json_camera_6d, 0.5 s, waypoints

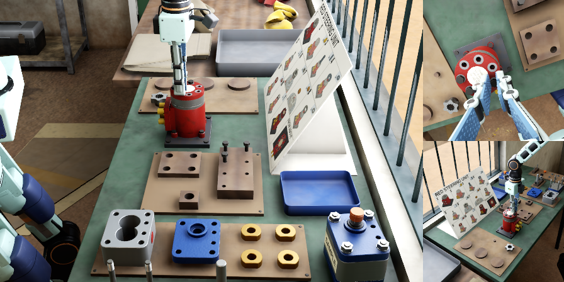R -73 -132 1257, 2 84 54, -14 53 -83, 12. Base. Camera 1527, -2 -85 -53
{"arm": {"position": [-0.073, -0.132, 1.257], "rotation": [0.989, 0.065, -0.130, -0.145, 0.534, -0.833], "gripper": 0.012}, "base": [0.000, 0.000, 0.000]}

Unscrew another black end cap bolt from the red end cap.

{"arm": {"position": [-0.074, -0.130, 1.253], "rotation": [0.645, 0.402, -0.650, -0.764, 0.361, -0.535], "gripper": 0.027}, "base": [0.000, 0.000, 0.000]}
